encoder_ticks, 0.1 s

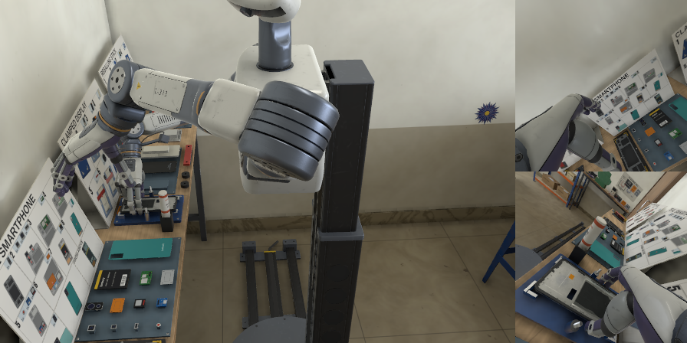R joints 27 46 -41 99 89 -71 -63, 448 -170 29, -2 9 -100, -3 100 9, 70, tips 15 5 125, 24 90 125, 6 90 125, -10 43 56, -22 42 51. L joints 8 125 19 138 102 -59 59, 391 260 399, 0 0 -100, -100 0 0, 96, tips 15 12 123, 21 -106 124, 4 -106 125, -13 -107 122, -28 -104 102. Torso joints 752. Base. Camera 104 1003 902, -1 -84 -55, -100 2 -2
2360,2570,1581,3179,3056,1244,1335,70,15,5,125,24,90,125,6,90,125,-10,43,56,-22,42,51,2141,3466,2264,3614,3204,1378,2717,96,15,12,123,21,-106,124,4,-106,125,-13,-107,122,-28,-104,102,752,0,0,2048

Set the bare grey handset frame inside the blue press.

2372,2569,1568,3182,3032,1233,1356,55,17,25,124,23,80,126,6,79,124,-10,43,56,-21,41,51,2141,3466,2264,3614,3204,1378,2717,96,15,12,123,21,-106,124,4,-106,125,-13,-107,122,-28,-104,102,752,0,0,2048
